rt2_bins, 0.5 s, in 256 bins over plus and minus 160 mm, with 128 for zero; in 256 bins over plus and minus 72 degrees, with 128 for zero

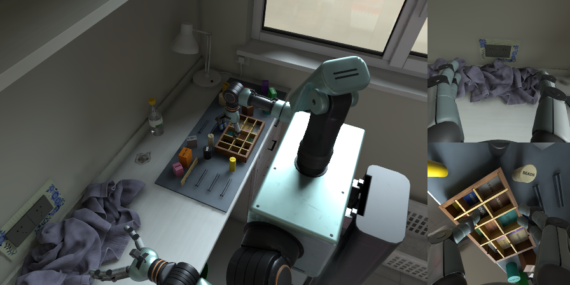R 453 -504 110, 7 0 -100, 90 -42 7, 64, tips 0 -41 145, 12 40 146, -12 40 146. L 481 246 315, 98 0 -19, 0 -100 0, 126, tips 0 75 145, 12 -74 147, -12 -74 147. Base. Camera 42 474 1210, 30 -60 -74, -90 -44 -1

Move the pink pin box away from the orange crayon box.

0 153 175 133 127 130 201 125 128 128 128 128 128 128 128 128 128 128 128 128 128 128 128 0 128 128 128 128 128 128 128 128 128 128 128 128
